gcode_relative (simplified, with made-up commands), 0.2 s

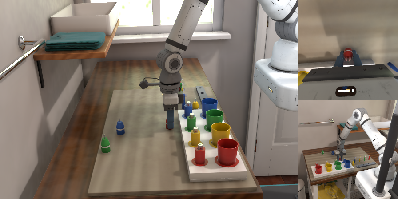R 540 192 32, 0 0 -100, -1 -100 0, 26. Base. Camera 606 1225 570, 0 -92 -40, -100 1 -4

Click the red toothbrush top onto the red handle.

G91 G1 X-1.1 Y6.4 Z17.2 A0.0 B0.0 C0.0 S0.0
